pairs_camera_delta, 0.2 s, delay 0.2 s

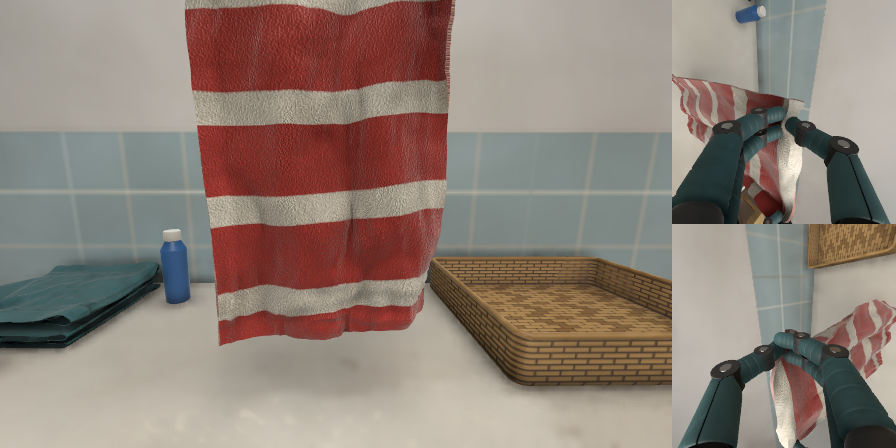R 102 -301 235, 0 41 91, 1 91 -41, 0, tips 0 -7 143, 12 -2 141, -12 7 144. L -112 -298 228, -1 43 90, 0 -90 43, 0, tips 0 8 144, 12 -6 145, -12 -7 145. Base. Head 0 10. Camera 295, 0 -98 -17

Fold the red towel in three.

R: position x=+2 y=+0 z=+0 rotation rx=-0.1 ry=+0.0 rz=+0.1 grip=+1 thumb thumb_x=+0 thumb_y=+19 thumb_z=-11 index index_x=+0 index_y=-5 index_z=-3 middle middle_x=+0 middle_y=-17 middle_z=-7 | L: position x=+2 y=+0 z=+0 rotation rx=+0.1 ry=+0.0 rz=+0.1 thumb thumb_x=+0 thumb_y=-21 thumb_z=-12 index index_x=+0 index_y=+15 index_z=-8 middle middle_x=+0 middle_y=+16 middle_z=-7 | base forward=+3 left=+33 turn_left=+0.1
